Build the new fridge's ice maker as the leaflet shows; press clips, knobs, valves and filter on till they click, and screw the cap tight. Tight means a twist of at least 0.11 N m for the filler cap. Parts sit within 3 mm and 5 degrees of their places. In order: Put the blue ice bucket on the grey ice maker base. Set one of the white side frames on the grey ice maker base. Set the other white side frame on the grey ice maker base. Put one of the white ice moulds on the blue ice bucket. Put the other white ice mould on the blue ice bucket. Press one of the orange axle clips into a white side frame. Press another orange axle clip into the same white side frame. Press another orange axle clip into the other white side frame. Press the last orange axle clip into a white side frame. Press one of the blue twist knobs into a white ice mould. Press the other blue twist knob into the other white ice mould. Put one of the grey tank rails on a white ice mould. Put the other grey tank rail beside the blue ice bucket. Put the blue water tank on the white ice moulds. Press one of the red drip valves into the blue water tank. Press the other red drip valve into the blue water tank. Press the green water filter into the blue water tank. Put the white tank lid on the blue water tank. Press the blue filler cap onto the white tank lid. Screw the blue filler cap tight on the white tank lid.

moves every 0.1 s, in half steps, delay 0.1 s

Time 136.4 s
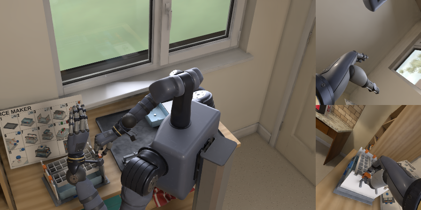C539 R441845572470594480418465456002t515534624i516557625m507545563r490543556l478542550e532777638 L433735520463453580451583526096t515512623i521394624m504394625r487393622l472396602e477833451

R493500496515500476500e428422487
R493502496514500478500e433436479
R493504496513500480500e436436474 Le501498498
R495502497513500480500e437436469 Le498502499
R495504497512500481500
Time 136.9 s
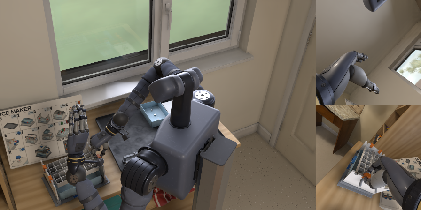C539 R440846571490599493413488452002t515534624i516557625m507545563r490543556l478542550e513757634 L432735520463453580451583526096t515512623i521394624m504394625r487393622l472396602e478833451

R495506497510500485500
R503508499506500490500
R507506504
R507506504
R505510503
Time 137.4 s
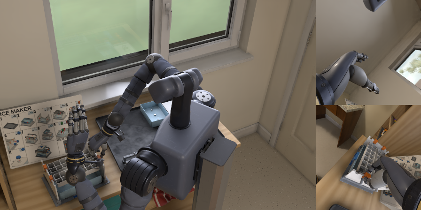C539 R440847572500600499412499452002t515534624i516557625m507545563r490543556l478542550e504748628 L432735519463453580451583526096t515512623i521394624m504394625r487393622l472396602e477833451

R502512501
R500512500501500498500
hold
Rt503513496
hold
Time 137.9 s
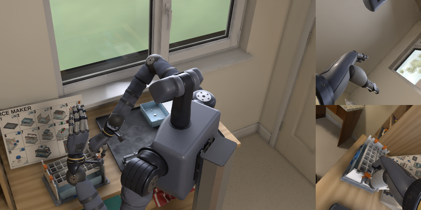C539 R440848572500600500412500452002t515534624i516557625m507545563r490543556l478542550e504749628 L432735519463453580451583526096t515512623i521394624m504394625r487393622l472396602e477833451

hold
R502488501
R501468503499500502500
R494460520492500512500
R491466540487500520500
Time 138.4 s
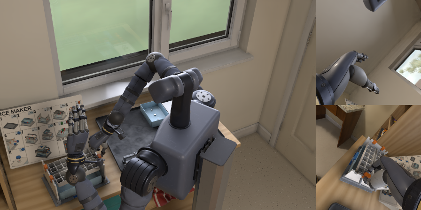C539 R440844572498600499412498452002t516534624i516557625m507545563r490543556l478542550e505746628 L432735519463453580451583526096t515512623i521394624m504394625r487393622l472396602e477833451

R486478555483498527500
R483488565481498530500
R482492562481500530500
R486494552482500529500
R491510532486500522500
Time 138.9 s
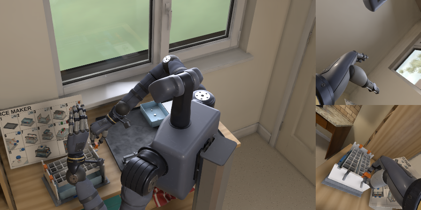C539 R435839587473595482417468454002t516534624i516557625m507545563r490543556l478542550e523756639 L432735520463453580451583526096t515512623i521394624m504394625r487393622l472396602e477833451

R499526513490502515500
R501522503495502508500
hold
hold
hold
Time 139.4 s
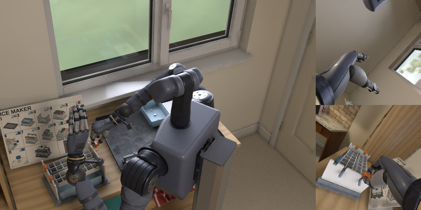C539 R434843590464590477420457457002t516534624i516557625m507545563r490543556l478542550e531768640 L432735520463453580451583526096t515512623i521394624m504394625r487393622l472396602e477833451

hold
hold
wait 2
Re504504500
hold
Re507510500
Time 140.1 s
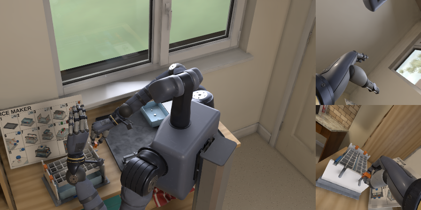C539 R434843590464590477420457457002t516534624i516557625m507545563r490543556l478542550e531769640 L432735520463453580451583526096t515512623i521394624m504394625r487393622l472396602e477833451

hold
R498502499499498502500
R497506498501494503500
R495508497502492504500
R494508498t501513496i503485494
